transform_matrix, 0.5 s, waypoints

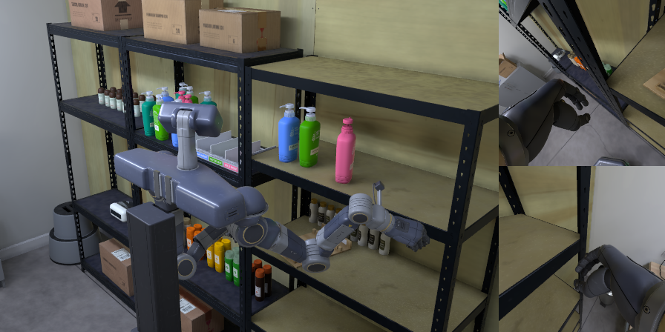R 463 -551 368, 62 7 -78, 30 -94 16, 13, tips 15 33 124, 24 61 125, 6 60 125, -10 40 66, -21 39 59. L 424 199 69, 12 -1 -99, -38 -93 -4, 13, tips 15 -32 125, 24 -61 126, 6 -61 125, -10 -40 66, -21 -39 59. Base. Camera -818 -1172 1139, 64 67 -37, 72 -69 0
right matrix: 0.727 0.302 0.617 0.463 0.333 -0.940 0.067 -0.551 0.601 0.157 -0.784 0.368; gripper: 0.013; thumb: 0.015 0.033 0.124; index: 0.024 0.061 0.125; middle: 0.006 0.060 0.125; ring: -0.010 0.040 0.066; little: -0.021 0.039 0.059
left matrix: 0.918 -0.378 0.120 0.424 -0.380 -0.925 -0.011 0.199 0.116 -0.036 -0.993 0.069; gripper: 0.013; thumb: 0.015 -0.032 0.125; index: 0.024 -0.061 0.126; middle: 0.006 -0.061 0.125; ring: -0.010 -0.040 0.066; little: -0.021 -0.039 0.059
base: 0.000 0.000 0.000

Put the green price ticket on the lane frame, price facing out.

right matrix: 0.726 0.301 0.618 0.463 0.334 -0.940 0.066 -0.551 0.601 0.159 -0.784 0.369; middle: 0.006 0.061 0.125; ring: -0.010 0.040 0.067
left matrix: 0.918 -0.378 0.121 0.424 -0.379 -0.925 -0.012 0.199 0.116 -0.035 -0.993 0.069; index: 0.023 -0.061 0.126
base: 0.000 -0.112 0.000
